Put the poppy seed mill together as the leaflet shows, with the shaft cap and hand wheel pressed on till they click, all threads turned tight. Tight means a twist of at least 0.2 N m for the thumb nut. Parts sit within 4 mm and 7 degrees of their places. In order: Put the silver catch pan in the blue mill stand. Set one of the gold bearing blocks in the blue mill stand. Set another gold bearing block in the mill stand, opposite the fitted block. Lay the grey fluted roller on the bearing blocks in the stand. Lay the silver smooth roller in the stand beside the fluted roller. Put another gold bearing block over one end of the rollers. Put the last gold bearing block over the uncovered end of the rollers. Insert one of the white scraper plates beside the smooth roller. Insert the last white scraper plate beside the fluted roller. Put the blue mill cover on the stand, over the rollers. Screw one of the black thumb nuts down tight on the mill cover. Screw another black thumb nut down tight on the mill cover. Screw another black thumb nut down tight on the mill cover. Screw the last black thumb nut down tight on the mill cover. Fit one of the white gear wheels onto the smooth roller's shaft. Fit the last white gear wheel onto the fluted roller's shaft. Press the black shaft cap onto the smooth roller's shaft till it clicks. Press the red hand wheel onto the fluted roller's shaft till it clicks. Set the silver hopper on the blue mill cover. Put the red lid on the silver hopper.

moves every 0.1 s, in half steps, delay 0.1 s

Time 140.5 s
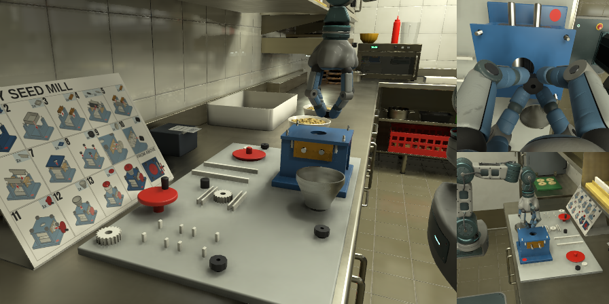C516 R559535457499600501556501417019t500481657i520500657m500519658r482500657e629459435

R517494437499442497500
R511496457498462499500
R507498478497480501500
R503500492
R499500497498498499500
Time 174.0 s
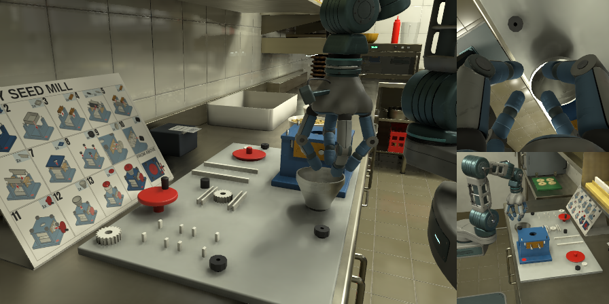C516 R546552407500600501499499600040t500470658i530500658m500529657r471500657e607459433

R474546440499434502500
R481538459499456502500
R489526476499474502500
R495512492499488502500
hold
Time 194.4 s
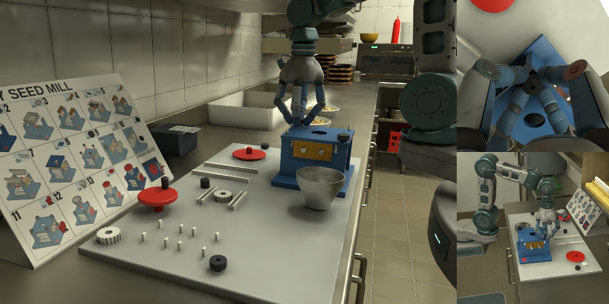C516 R545546483500600500593500464023t500479657i521500658m500521658r479500657e596459437

hold
Ri502500500m500503500r498500500
Rt500499500i502500500r498500500
R500500500500474500500
R500500500500426500500t500498500
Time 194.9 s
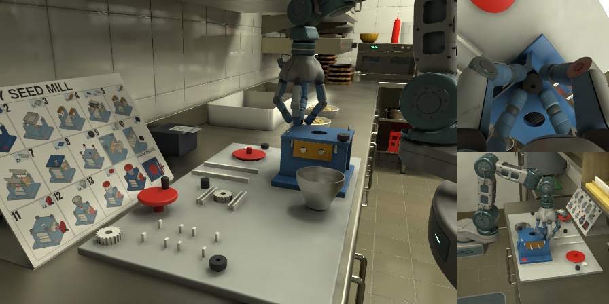C516 R545545483500600500596500471031t500475657i525500657m500525657r475500657e596459437

R500500500500392500500i501500500
R500500500500382500500e515502517
R500500500500382500500
R500500500500382500500
R500500500500380500500
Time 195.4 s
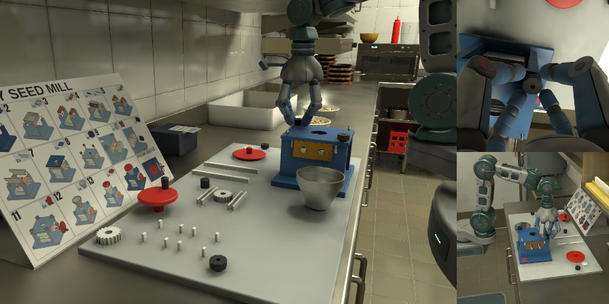C516 R545545483500600500573500568033t500474657i526500657m500526657r475500657e599459440

R501500498500380500500
R500500500500380500500
R500500500500382500500
R500500500498382499500
R500500500498380499500e510506514
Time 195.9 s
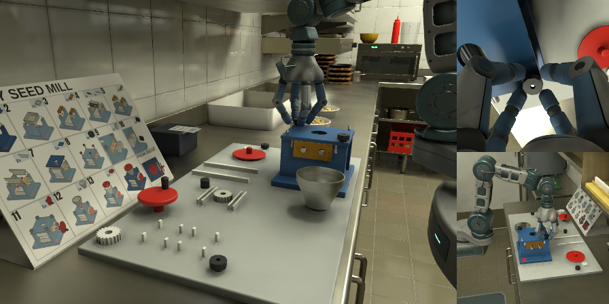C516 R545545483500600500472500596033t500474657i526500657m500526657r475500657e601460443

R500500500500380500500
R502500501500382500500
R500498500500382500500
R498500499500380500500
R500500500500380500500
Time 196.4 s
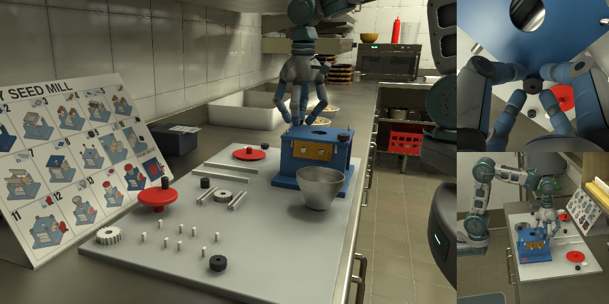C516 R545545483500600500402500518033t500474657i526500657m500526657r475500657e603461445

R500500500500382500500
R500500500500382500500
R500500500500380500500
R500500500500380500500
R500500500500382500500
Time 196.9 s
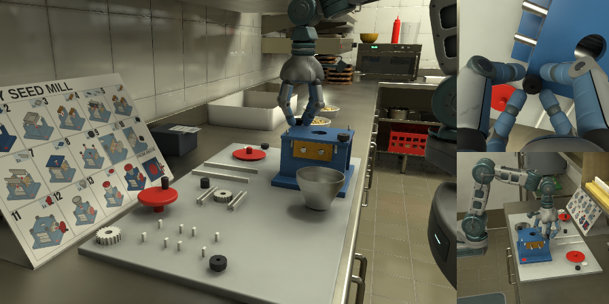C516 R545545483500600500439500420033t500474657i526500657m500526657r475500657e604461446

R500500500500382500500
R500500500500380500500
R500500500502406501500
R500498500502454501500
hold
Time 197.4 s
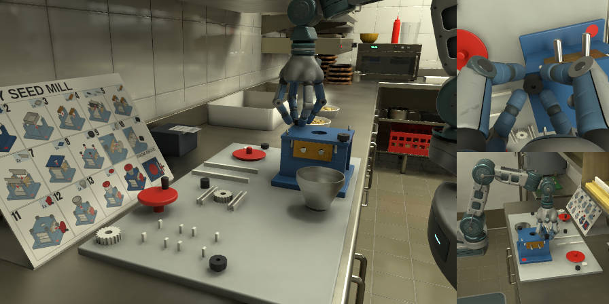C516 R545545483500600500520500402033t500474657i526500657m500526657r475500657e604462447

hold
hold
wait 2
R501504498
hold
hold
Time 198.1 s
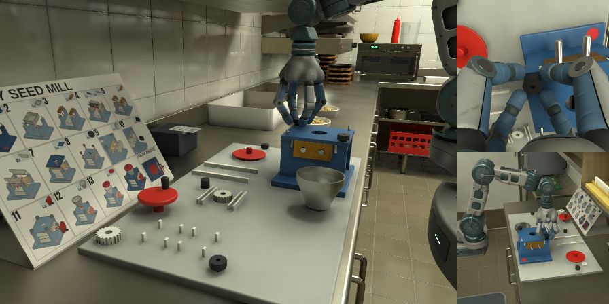C516 R545546483500600500521500402033t500474657i526500657m500526657r475500657e604462446

hold
Rt500503500i496500500m500495500r504500500
hold
Rt500503500i496500500
Rt500503500i496500500m500495500r504500500
Rt500503500i496500500m500495500r504500500
Rt500503501i496500500m500495500r504500500
Rt500502499i496500498m500495498r504500498
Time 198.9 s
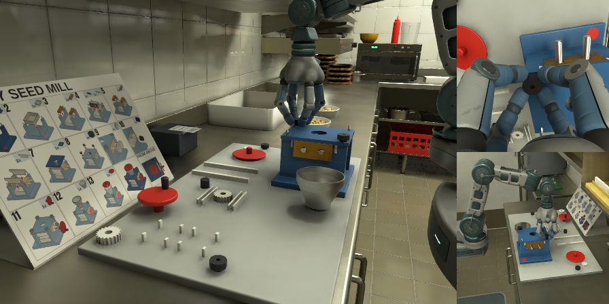C516 R545546483500600500521500402022t500478658i521500658m500519658r479500658e604462446

Rt500508496i486500493m500485492r514500493
Rt500514492i476500486m500476485r524500486
Rt500516492i474500485m500474484r526500485
R499500502500526500500t500515492i475500485r525500485
R499498502500572500500e502502504
R499498502500606500500
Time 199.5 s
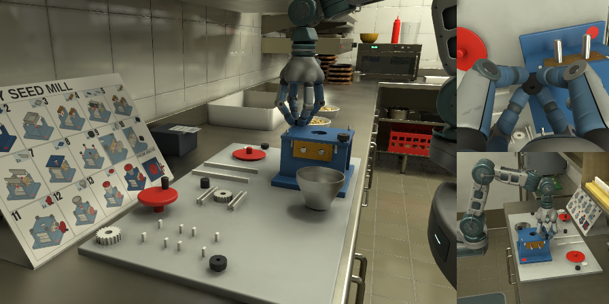C516 R545546483500600500507500400019t500480656i519500657m500518657r481500657e604462447

R500498500500620500500
R500498500500622500500
R500498500500620500500
R500498500500620500500
R500498500500620500500
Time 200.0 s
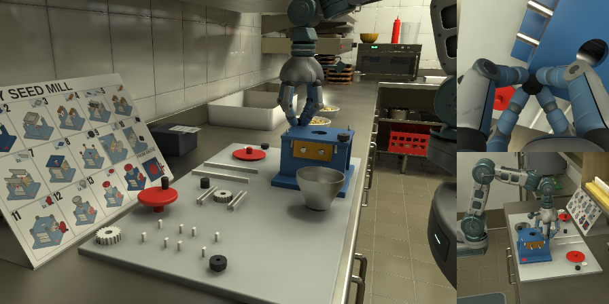C516 R545546483500600500421500438019t500480656i519500657m500518657r481500657e604461446

R502498501500620500500
R503498499500620500500
R501498498500620500500e498500499
R501498498498620499500
R501498498498618499500
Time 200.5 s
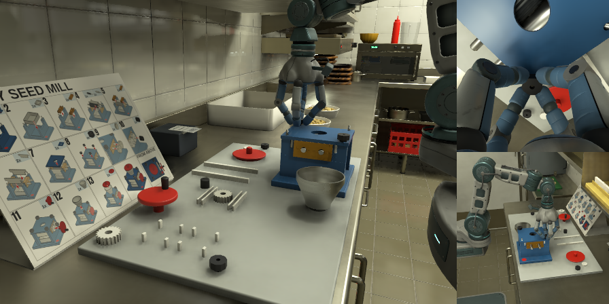C516 R544546483500600500410500543019t500480656i519500657m500518657r481500657e603461444

R501498498500618500500
R501498498500620500500
R501498498500620500500
R501498498500620500500
R499498497500620500500e497498493
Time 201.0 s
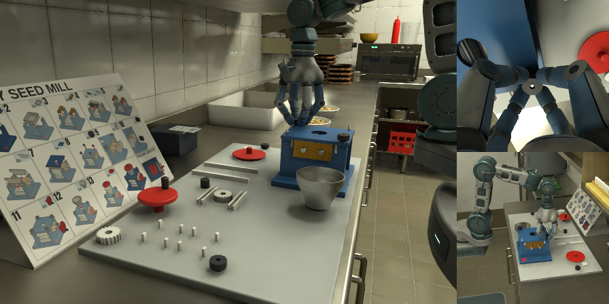C516 R545546483500600500509500600019t500480656i519500657m500518657r481500657e600460442

R499498497500620500500
R499498497500618500500
R499498497500618500500
R499498497500620500500
R498498499500620500500
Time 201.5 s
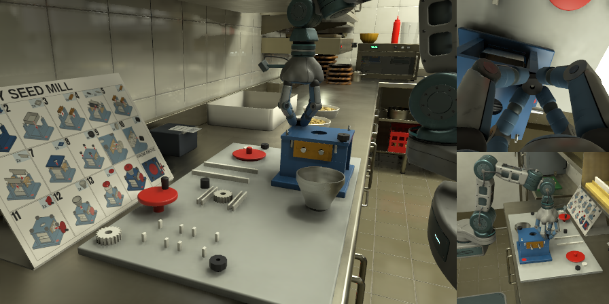C516 R545546483500600500593500537019t500480656i519500657m500518657r481500657e598459439

R498498499502620501500e493498488
R498498499502592501500
R498498499500546500500
hold
hold
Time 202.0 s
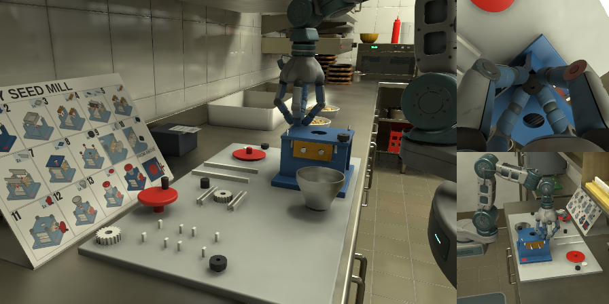C516 R545546483500600500593500463019t500480656i519500657m500518657r481500657e596459438

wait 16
Rt500513493i477500486m500476485r523500486
Rt500506497i488500494m500488494r512500494
Rt500499500i501500500m500501500r499500500
Rt500498500i502500500m500503500r498500500
Rt500497500i503500500m500503500r497500500
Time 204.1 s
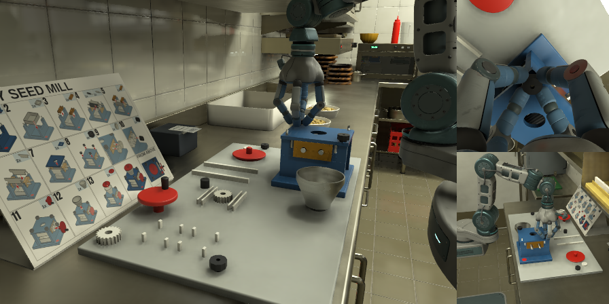C516 R545546483500600500593500463022t500478656i520500657m500519657r480500657e596459438

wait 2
Ri503500500m500504500r498500500
Rt500499501m500504500r497500500
R500500500500470500500m500504500
R500500500500422500500t500499501i502500500
R500500500500390500500t500499500
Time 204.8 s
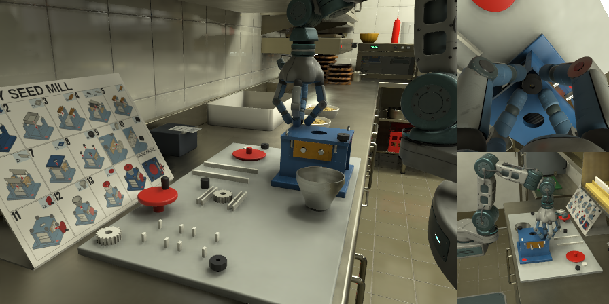C516 R545546483500600500598500479031t500475657i525500657m500525657r475500657e597459438

R500500500500382500500t500499500
R500500500500380500500
R500500500500380500500e515502514
R500500500500380500500
R502500501500380500500
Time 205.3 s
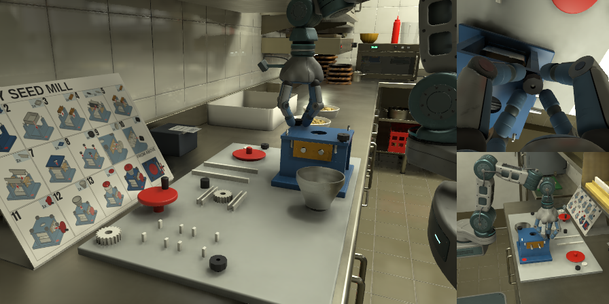C516 R545546483500600500564499577033t500474657i526500657m500526657r475500657e600460441

R500500500499380502500
R498498499498382499500
R500500500500382500500
R500500500500380500500
R500500500500380500500
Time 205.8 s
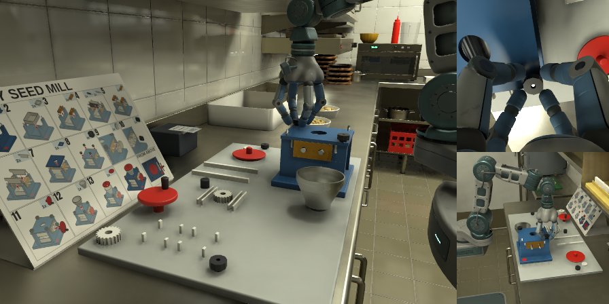C516 R545546483500600500460500592033t500474657i526500657m500526657r475500657e602460443

R500500500500382500500
R500500500500382500500e510506511
R500500500500380500500
R503500499500380500500
R498500499500380500500
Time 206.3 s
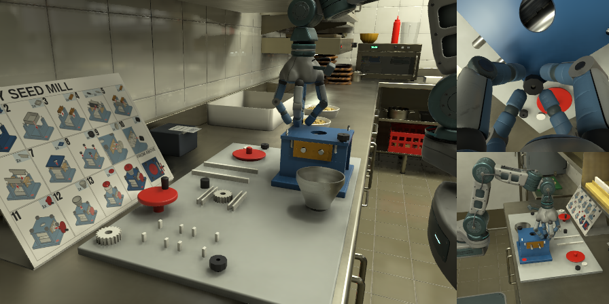C516 R545546483500600500400500506033t500474657i526500657m500526657r475500657e603461445

R500500500501380498500
R500500500500380500500
R500500500500382500500
R500500500500382500500
R500500500500380500500
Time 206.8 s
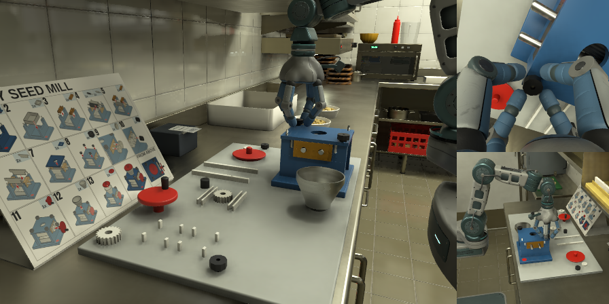C516 R545546483500600500441500419033t500474657i526500657m500526657r475500657e604462446

R500500500502380501500
R500498500502412501500
R501498498500458500500
R500500500
hold
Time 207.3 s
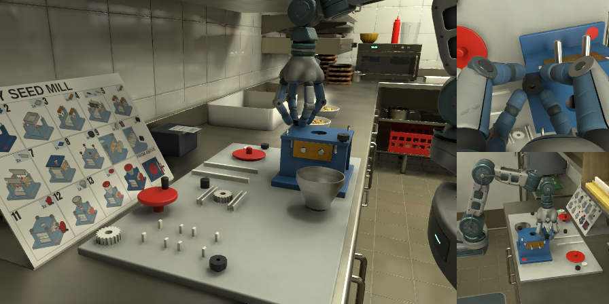C516 R545546483500600500522500402033t500474657i526500657m500526657r475500657e604462447

Rm500499500
Rt500504500i496500500m500495500r504500500
hold
Rt500504500m500495500
Rt500504500i496500500m500495500r504500500
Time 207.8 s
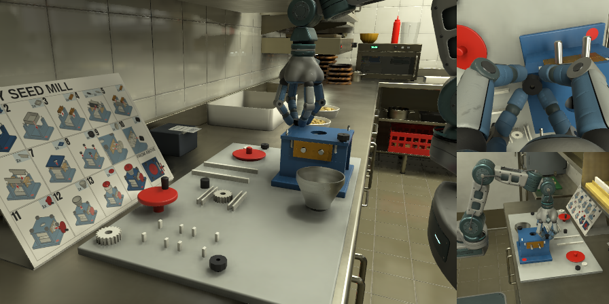C516 R545546483500600500521500402026t500477657i523500657m500522657r477500657e604462447

Rt500500501i496500500m500498500r499500500
Rt500499500m500501500
Rt500507497i492500496m500490495r509500496
Rt500517491i478500488m500475486r525500487
Rt500518491i477500486m500474485r526500486
Rt500519490i474500484m500471483r528500484
R500498500500532500500t500519490i472500483m500470482r529500483
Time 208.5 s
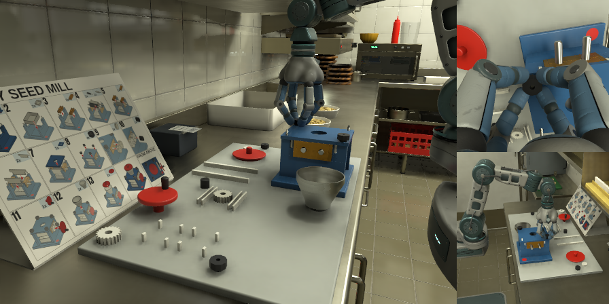C516 R545546483500600500521500402020t500480657i519500656m500519657r480500656e604462447

R500498500500578500500e502500501
R500498500500610500500t500520489i471500481m500469480r530500481
R500498500500618500500t500523487i467500478m500465477r534500478
R500498500500620500500t500525484i464500474m500462472r537500474
R500498500500620500500t500526483i463500472m500460470r539500472
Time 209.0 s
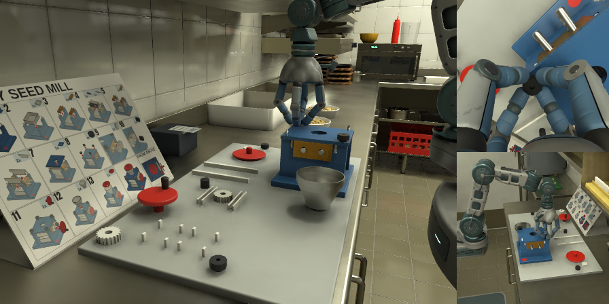C516 R545546483500600500444500417019t500481656i518500656m500518657r480500656e604461446

R502498501500620500500t500526484
R502498501500620500500e498500499
R502498501500620500500
R502498501498620499500
R502498501498620499500
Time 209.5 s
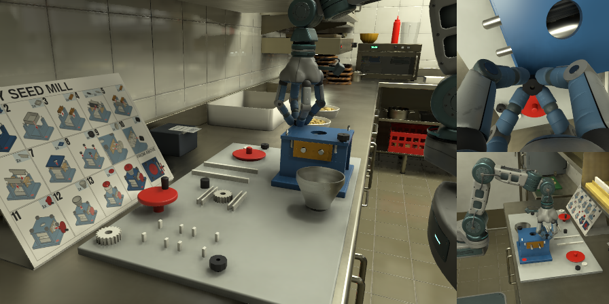C516 R544546483499600500401499513019t500481656i518500656m500518657r481500656e603461445

R502498501498620499500
R503498499500620500500
R503498499500620500500
R503498499500620500500e497498498
R503498499498620499500
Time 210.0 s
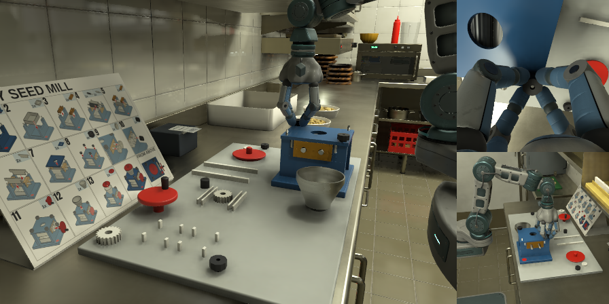C516 R544546483500600500467499594019t500481656i518500656m500518657r481500656e601460443

R503496499498620499500
R503498499500620500500
R503498499500620500500
R503496499500620500500
R503496499500622500500e497498491
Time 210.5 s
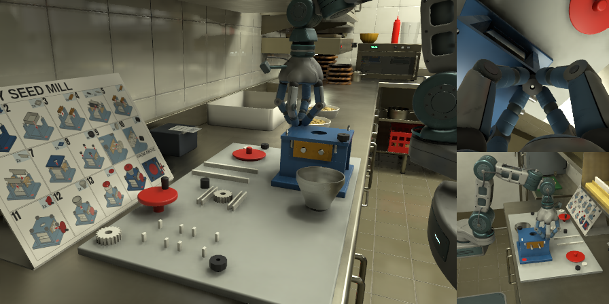C516 R544546483500600500561500579019t500481656i518500656m500518657r481500656e599459441

R503498499500622500500
R503498499500622500500
R501496498500622500500i463500473m501460470r539500471
R499498497500594500500m501460470
R499498497502546501500m501461471r541500470
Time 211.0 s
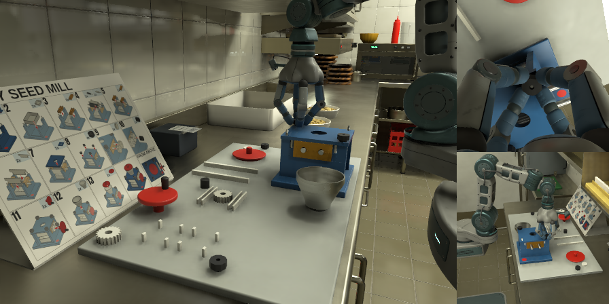C516 R545546483500600499597500474019t500479657i517500656m500517656r479500657e596459438

Ri465500474m501462472
Rm501462471
R498498499m501462471
Rm501462471
Rt500519490i474500483m501472482r530500481
Rt500506498i492500496m500491496r509500496
Rt500499500i501500500m500501500r499500500
Rt500497500i503500500m500503500r496500500
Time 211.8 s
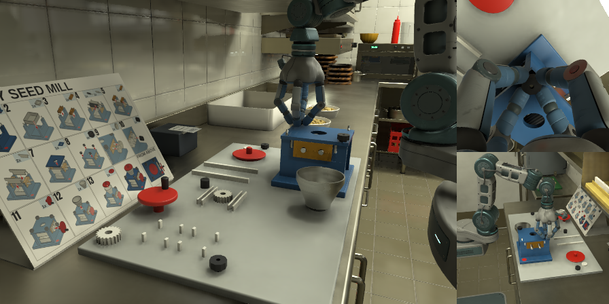C516 R545546483500600500593500464020t500479657i519500656m500518657r480500657e596459437

Rt500497500m500503500
Rm500501499
hold
hold
R500500500500490500500
R500500500500446500500
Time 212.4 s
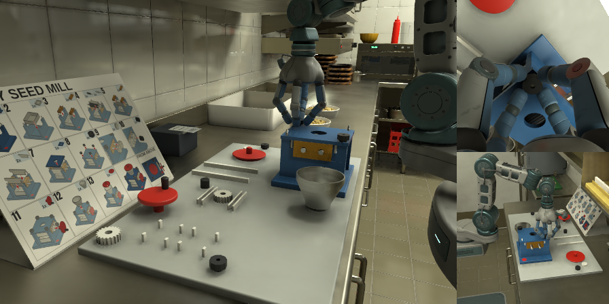C516 R545546483500600500593500463026t500476657i522500656m500521656r476500657e596459437

R500500500500402500500e513502516
R500500500500382500500
R500500500500380500500
R500500500500380500500
R500498500500390500500
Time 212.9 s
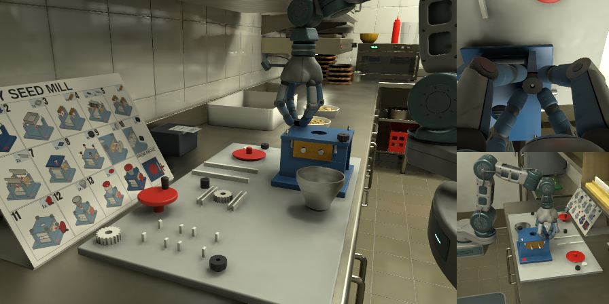C516 R545546483500600500585500552027t500476657i522500656m500522656r476500657e599459440

R500500500500432500500
hold
hold
Ri502500501m500501501r500500501
Rt500504501i498500501m500497501r503500501
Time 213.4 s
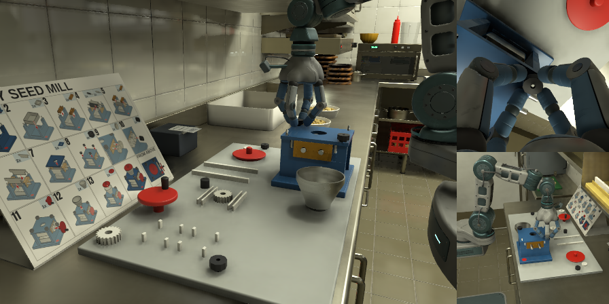C516 R545546483500600500557500582027t500476657i522500656m500522657r476500657e600459441

hold
Rt500504500i497500501m500496500r505500500
Rt500501500i501500500m500501500r505500500
Rr506500500
Rt500508496i489500495m500488495r510500495
R500500500t500519490i472500485m500472484r525500485
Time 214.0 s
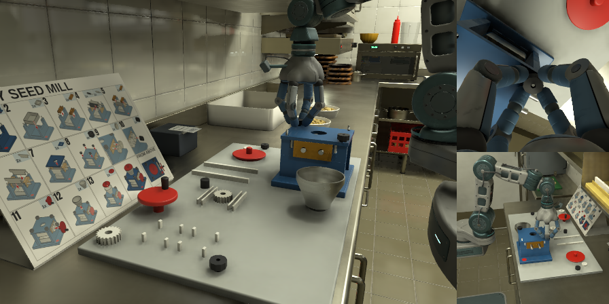C516 R545546483500600500557500582024t500479658i523500658m500522658r481500658e600459441

Rt500526485i462500475m500462475r535500475
R500498500500530500500t500522487i467500479m500468479r531500479
R500498500500578500500t500524486i465500476m500465476r534500476e497500498
R500498500500612500500t500526484i461500472m500461472r537500472
R500498500500624500500t500527483i459500470m500459470r539500470
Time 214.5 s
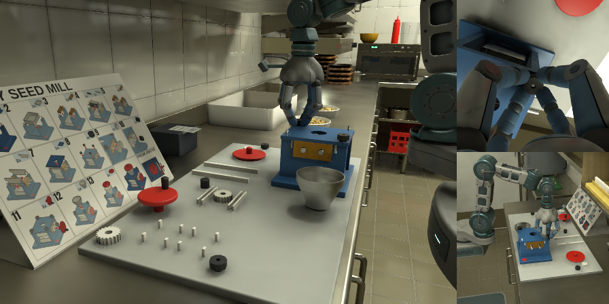C516 R545546483500600500588500548019t500481657i520500657m500519657r482500657e599459440

R500498500500628500500i460500471
R501498503500628500500i459500470
R503498507500596500500i456500468r534500474
R502498504500546500500
R501500503500516500500
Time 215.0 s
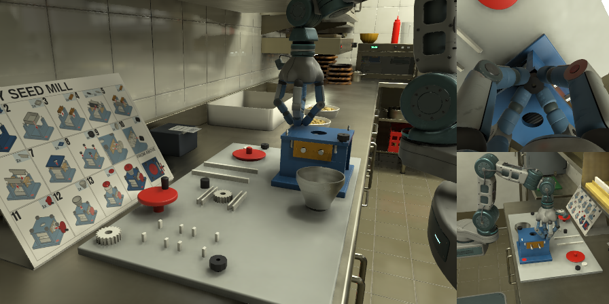C516 R544546482500600500594500466018t500481657i521500657m500519657r483500656e596459437

hold
Rt500525484i460500471m501461471r535500474
Rt500513494i479500489m501479489r518500490
Rt500499500i501500500m500501500r499500500
Rt500498500i503500500m500502500r498500500
R502500501t500496500i505500500m500504500r497500500
Rt500494500i506500500m500507500r494500500
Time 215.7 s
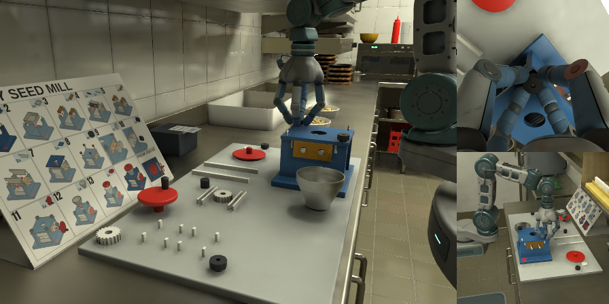C516 R545546483500600500593500464024t500478657i523500658m500521658r480500657e596459437

Rt500493500m500507500r493500500
Rt500495500m500505500r493500500
Rt500499501i501500500m500502500r497500501
R500496500
R500494500t500501500
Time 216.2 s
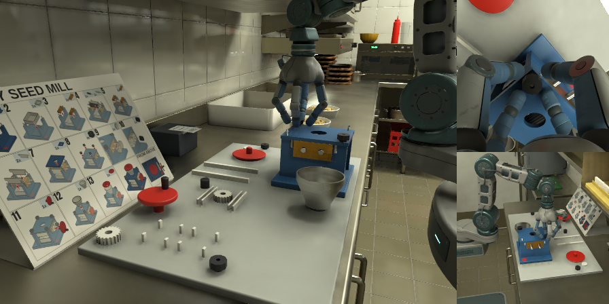C516 R545546483500600500593500463037t500472657i528500658m500528658r472500657e596459437

R500486500
R500476500e510500499
R500472500e510500499
R500478500e506500499
R500486500
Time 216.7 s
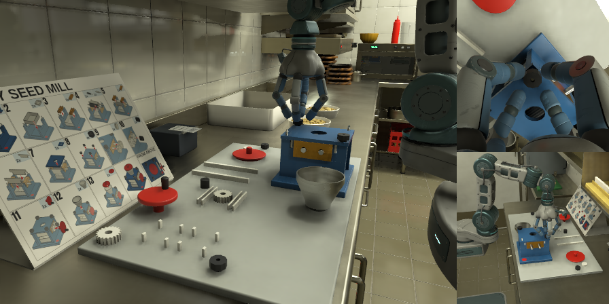C516 R545541483500600500593500463036t500473657i528500658m500528658r472500658e597459437

hold
hold
hold
R500500500500498500500t500499500i501500500m500501500r499500500
R498498503500492500500t500498500i502500500m500502500r498500500
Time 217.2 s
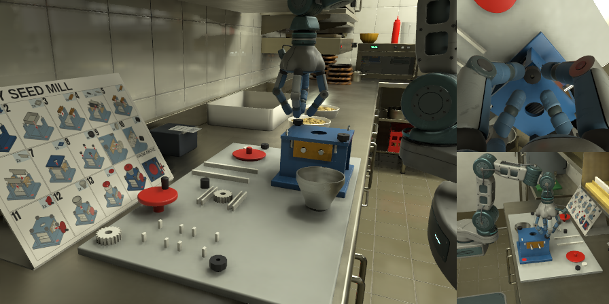C516 R545540483500600500593500463036t500473657i528500658m500528658r472500658e598459437

R496496509500484500500
R491496521500468500500
R488496530500450500500
R485498541500432500500
R483504548500420500500
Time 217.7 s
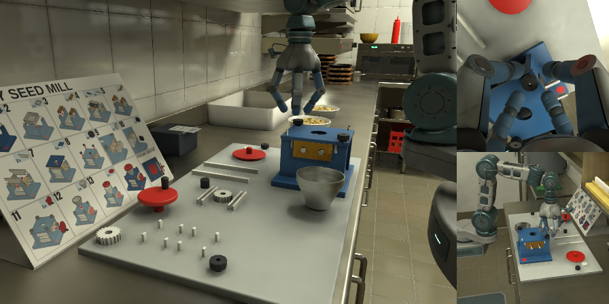C516 R542539489500600500600500499040t500471657i530500658m500530658r471500658e595460442

R479514553502414501500
R478522552502412501500
R481530552500412500500
R481536552500414500500
R479540553501414503500
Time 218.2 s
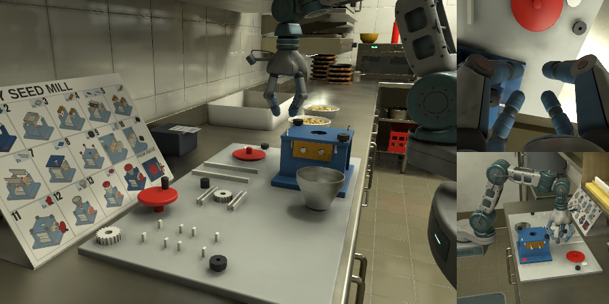C516 R537545503501600499570500571040t500471657i530500658m500530658r471500658e587465454

R479540551501412503500
R481540552502412501500e479536546
R479540551502412501500e479540546
R481540552502414501500
R481538552502416501500
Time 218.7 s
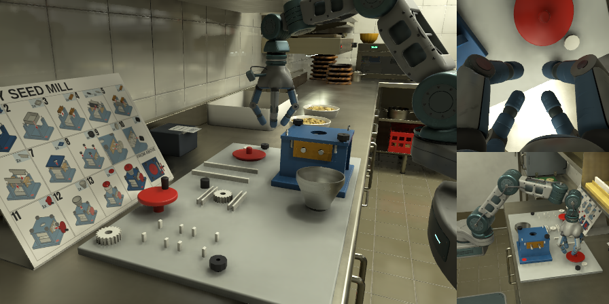C516 R532556517500600500497500600040t500471657i530500658m500530658r471500658e580475466

R482534546500424500500
R485528538500436500500
R491520525502456501500
R495512516502474501500
R497504508502488501500
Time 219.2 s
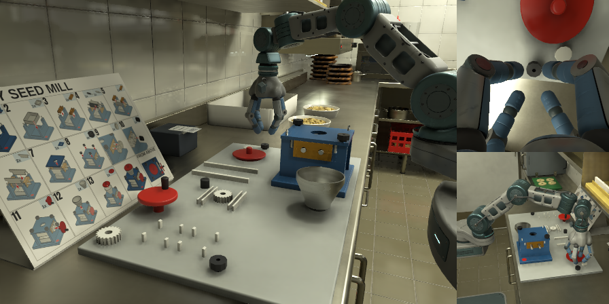C516 R528562526500600500448500586040t500471657i530500658m500530658r471500658e575484473

hold
hold
hold
R500508500500492500500
R501518498500482500500
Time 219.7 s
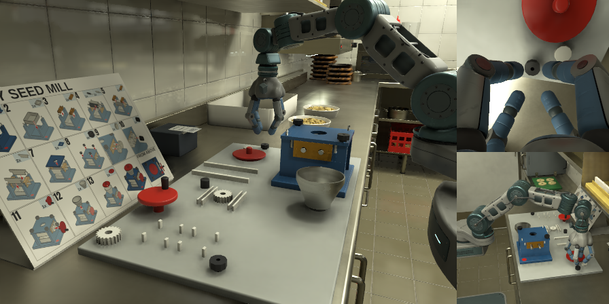C516 R528563526500600500445500584040t500471657i530500658m500530658r471500658e575484473

R501532498500478500500
R501542498500478500500
R500544500500484500500
R500538500
R501528498
